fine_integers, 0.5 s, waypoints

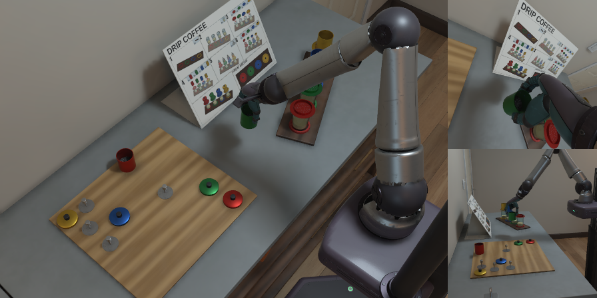R 561 -99 1025, 0 1 -100, 91 -42 0, 47, tips 15 14 124, 24 76 125, 6 75 125, -10 42 56, -22 41 51. Base. Camera -35 720 2180, 39 -46 -80, -76 -65 0
56072,-9876,102486,-26413,-16942,-71,4664,1532,1366,12423,2394,7558,12543,618,7501,12544,-988,4199,5597,-2191,4145,5071,0,0,0

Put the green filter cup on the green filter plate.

53587,-23905,104124,-28533,-13141,32,3214,1606,2887,12226,2304,6851,12437,618,6750,12388,-988,4299,5597,-2131,4098,5146,43,26,4
